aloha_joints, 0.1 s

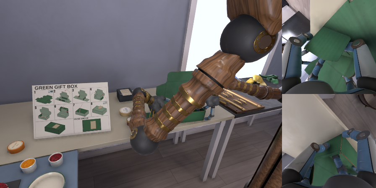R joints 61 42 -115 129 18 -97 -19, 507 -94 58, 37 -1 -93, 4 100 1, 6, tips 0 -10 180, 70 0 179, -1 16 181, -96 -4 175. L joints 77 35 -94 96 88 -78 -78, 562 130 51, -5 -82 -57, 4 57 -82, 54, tips 0 44 177, 84 1 184, 0 -30 179, -100 -1 181. Torso joints 396. Base. Camera -239 662 632, 84 -32 -44, -34 -94 4
[1.342, 0.606, -1.635, 1.682, 1.535, -1.369, -1.367, 0.28, 0.000, 0.044, 0.177, 0.084, 0.001, 0.184, 0.000, -0.030, 0.179, -0.100, -0.001, 0.181, 1.061, 0.731, -1.999, 2.244, 0.311, -1.698, -0.337, 0.03, 0.000, -0.010, 0.180, 0.070, 0.000, 0.179, -0.001, 0.016, 0.181, -0.096, -0.004, 0.175, 0.396, 0.000, 0.000, 0.000]

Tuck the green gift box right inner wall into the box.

[1.334, 0.606, -1.631, 1.667, 1.543, -1.374, -1.375, 0.36, 0.000, 0.059, 0.180, 0.076, -0.001, 0.184, 0.000, -0.030, 0.179, -0.097, -0.002, 0.181, 1.033, 0.711, -1.919, 2.171, 0.429, -1.730, -0.380, 0.00, 0.000, -0.009, 0.179, 0.070, 0.000, 0.179, 0.000, 0.009, 0.177, -0.081, 0.002, 0.179, 0.395, 0.000, 0.000, 0.000]
